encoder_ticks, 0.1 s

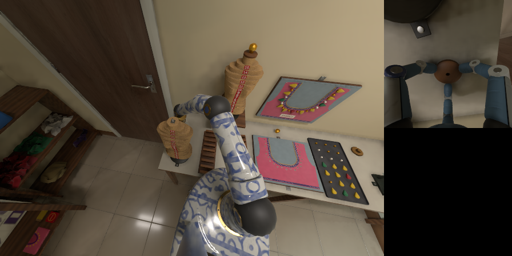R joints -34 67 21 76 -30 41 12, 439 402 7, 1 0 -100, 59 81 1, 47, tips 0 -31 134, 27 16 135, -27 16 135. Torso joints 581. Base. Camera 5 174 831, 50 18 -84, 33 -94 0
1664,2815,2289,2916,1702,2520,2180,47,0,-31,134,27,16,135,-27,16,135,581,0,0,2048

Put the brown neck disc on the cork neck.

1664,2815,2289,2917,1702,2519,2181,32,0,-29,133,23,14,134,-23,13,134,581,0,0,2048
